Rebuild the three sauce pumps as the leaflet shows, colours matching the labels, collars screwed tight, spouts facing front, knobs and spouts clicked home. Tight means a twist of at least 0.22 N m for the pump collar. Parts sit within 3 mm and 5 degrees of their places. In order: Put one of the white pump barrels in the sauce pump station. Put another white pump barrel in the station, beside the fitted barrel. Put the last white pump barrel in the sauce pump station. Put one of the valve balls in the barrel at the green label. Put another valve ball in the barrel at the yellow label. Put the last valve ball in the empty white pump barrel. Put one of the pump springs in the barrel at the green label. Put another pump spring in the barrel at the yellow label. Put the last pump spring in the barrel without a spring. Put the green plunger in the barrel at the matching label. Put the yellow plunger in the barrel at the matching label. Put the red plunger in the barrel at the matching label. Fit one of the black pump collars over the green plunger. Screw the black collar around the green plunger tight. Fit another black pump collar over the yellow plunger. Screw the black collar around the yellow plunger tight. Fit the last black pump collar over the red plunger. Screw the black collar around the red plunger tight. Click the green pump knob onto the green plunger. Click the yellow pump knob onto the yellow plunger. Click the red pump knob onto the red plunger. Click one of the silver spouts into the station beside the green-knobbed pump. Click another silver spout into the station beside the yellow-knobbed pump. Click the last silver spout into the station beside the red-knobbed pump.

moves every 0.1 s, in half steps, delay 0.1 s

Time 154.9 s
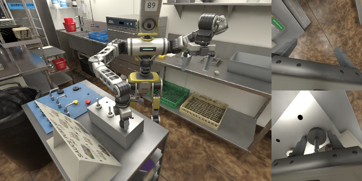C533 R483631374500600500548500412061e442572434 L573570409500600500600500505110e617526465

R500500500500476500500
hold
hold
R500500500500520500484
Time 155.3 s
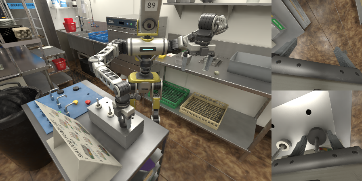C533 R483631374500600500571500430061e442572434 L573570409500600500600500505110e617526465

R500500500500544500500
R500500500500570500500
R498500500500590500500
R498500500500598500500
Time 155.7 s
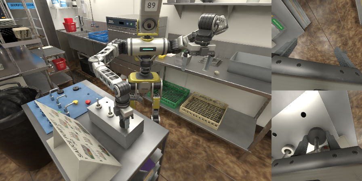C533 R483631374500600500547500412051e442572434 L573570409500600500600500505110e617526465

R500500500500600500500
R500500500500602500500
R500500500500602500500
R500500500500602500500
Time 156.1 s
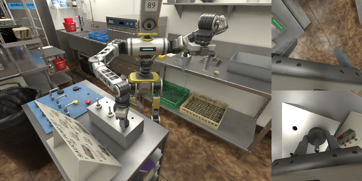C533 R483631374500600500476500403051e442572434 L573570409500600500600500505110e617526465

R500500500500600500500
R500500498500600500500
R498500498500602500500e500494500
R498500498500602498500
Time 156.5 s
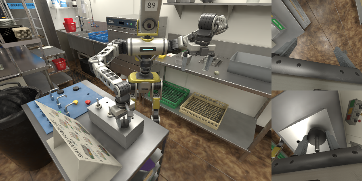C533 R483631374499600500417500445051e442573434 L573570409500600500600500505110e617526465

R498500498500602498500
R498500498500602500500
R498500498500602500500
R498500498498602500500
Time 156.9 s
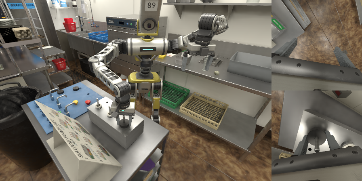C533 R483631375500600500401500517051e442572434 L573570409500600500600500505110e617526465

R498500498498594500500
R498500498500560500500
hold
hold
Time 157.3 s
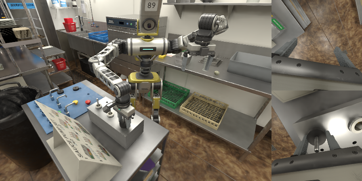C533 R483631374500600500430500571051e442573434 L573570409500600500600500505110e617526465

hold
R496500499500522500500
R496500499500542500500
R496500499500550500500
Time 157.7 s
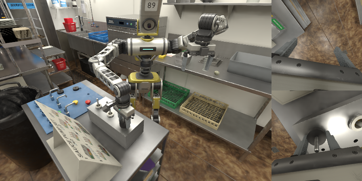C533 R483631374500600500435500576051e442573434 L573570409500600500600500505110e617526465

R496500499500552502500
R496500499500552502500
R496500499500550502500
R498500500500540500500
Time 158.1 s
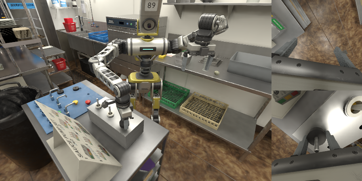C533 R483631374500600500467500594051e442573434 L573570409500600500600500505110e617526465

R502500500500482500500
hold
hold
hold
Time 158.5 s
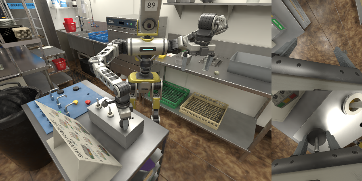C533 R483631374500600500469500595051e442573434 L573570409500600500600500505110e617526465

hold
R500500500500512500500
R500500500500524500500
R500500500500522498500
